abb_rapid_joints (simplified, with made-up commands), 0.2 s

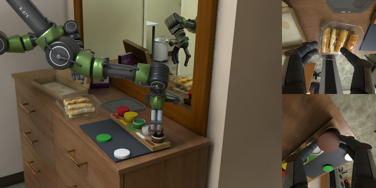R joints 43 32 52 39 -87 86, 539 -556 983, -3 -1 -100, -66 -75 2, 54, tips 0 -38 145, 12 33 147, -12 33 147. L joints -22 14 90 41 -93 107, 505 -33 1052, -1 -4 -100, -19 -98 4, 58, tips 0 38 146, 12 -37 146, -12 -37 147. Torso joints 840. Base. Camera -336 -1530 1588, 60 73 -34, 78 -63 2
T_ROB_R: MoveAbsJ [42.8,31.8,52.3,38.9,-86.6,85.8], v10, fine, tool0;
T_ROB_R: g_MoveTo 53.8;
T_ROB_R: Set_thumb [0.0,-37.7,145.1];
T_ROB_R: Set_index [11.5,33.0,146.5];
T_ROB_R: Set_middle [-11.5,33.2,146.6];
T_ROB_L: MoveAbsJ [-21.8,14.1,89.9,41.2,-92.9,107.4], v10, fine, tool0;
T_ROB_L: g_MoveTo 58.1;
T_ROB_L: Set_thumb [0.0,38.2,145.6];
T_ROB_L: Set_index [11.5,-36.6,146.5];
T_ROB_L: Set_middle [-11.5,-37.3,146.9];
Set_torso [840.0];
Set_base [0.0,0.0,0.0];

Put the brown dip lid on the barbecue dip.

T_ROB_R: MoveAbsJ [43.8,34.4,45.1,38.8,-82.5,82.5], v150, fine, tool0;
T_ROB_R: g_MoveTo 39.3;
T_ROB_R: Set_thumb [0.0,-33.3,144.5];
T_ROB_R: Set_index [11.5,30.2,146.2];
T_ROB_R: Set_middle [-11.5,28.3,145.8];
T_ROB_L: MoveAbsJ [-21.7,14.0,90.0,41.2,-93.0,107.4], v10, fine, tool0;
T_ROB_L: g_MoveTo 58.4;
T_ROB_L: Set_thumb [0.0,38.8,145.6];
T_ROB_L: Set_middle [-11.5,-37.9,146.8];
Set_base [0.0,0.1,0.0];
